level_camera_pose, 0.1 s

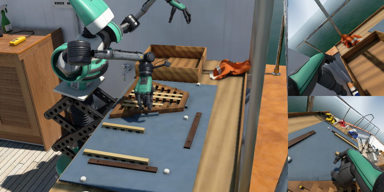R -16 751 1276, 10 99 -9, -29 -6 -96, 6, tips 15 30 124, 21 69 125, 6 34 76, -13 69 121, -19 33 63. L 186 576 2001, 0 100 0, -95 0 32, 96, tips 15 12 123, 21 -106 124, 4 -106 125, -12 -107 122, -28 -104 102. Base. Camera 1677, -3 48 88, 100 6 0
R496688569510599491471494404006t500500500i500500500m500500500r500500500l500500500 L547644750500600500405500532096t500500500i500500500m500500500r500500500l500500500 B500500500

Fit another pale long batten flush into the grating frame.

R485688562511599493471496404006i500501500m500500501
